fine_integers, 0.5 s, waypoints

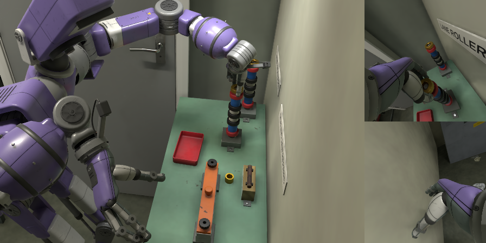R 396 -376 1258, 85 7 -52, -7 -97 -25, 96, tips 15 -12 123, 21 106 124, 4 106 125, -13 107 122. L 544 344 1031, 0 -1 -100, 14 -99 1, 40, tips 15 -17 125, 24 -71 126, 7 -72 126, -10 -40 66. Base. Camera 519 -823 1852, -11 75 -65, 99 15 0
39641,-37589,125821,-25782,2722,-14226,9600,1496,-1204,12306,2110,10564,12424,395,10633,12532,-1254,10668,12163,54446,34358,103139,31289,2163,-8,4010,1495,-1657,12454,2381,-7111,12569,672,-7223,12579,-993,-4010,6576,0,0,0

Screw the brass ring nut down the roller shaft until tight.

39680,-37616,125795,-25775,2724,-14221,9600,1492,-1201,12307,2112,10562,12425,393,10631,12533,-1256,10666,12164,54507,34327,103137,30486,-7462,-78,1974,1927,-5963,10838,2174,-5020,11864,547,-5136,11661,-993,-4010,6276,-9,17,-1
